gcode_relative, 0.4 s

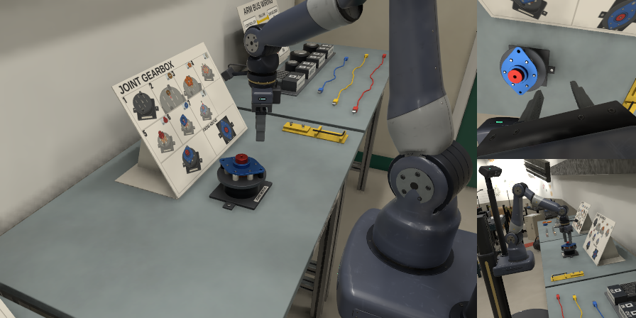R 446 -147 131, 1 0 -100, 40 -92 0, 56. Base. Camera 114 700 584, 36 -78 -51, -91 -42 0

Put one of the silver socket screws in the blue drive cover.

G91 G1 X-10.0 Y-91.2 Z-13.1 A-0.1 B-0.5 C-10.9 S56.2
